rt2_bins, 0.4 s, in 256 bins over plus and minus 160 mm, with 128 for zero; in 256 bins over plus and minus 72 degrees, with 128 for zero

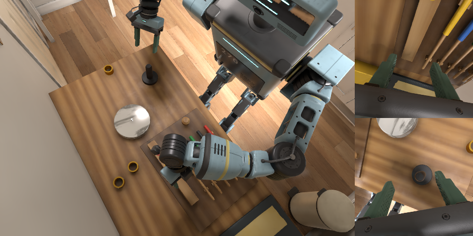R 360 -294 231, 34 20 -92, 36 -93 -7, 70. L 593 176 149, 4 33 -94, -100 0 -4, 58. Base. Camera 692 192 925, -29 -24 -93, -73 68 5

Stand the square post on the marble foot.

0 128 128 128 128 128 128 93 132 125 91 141 132 121 122 128 128 128
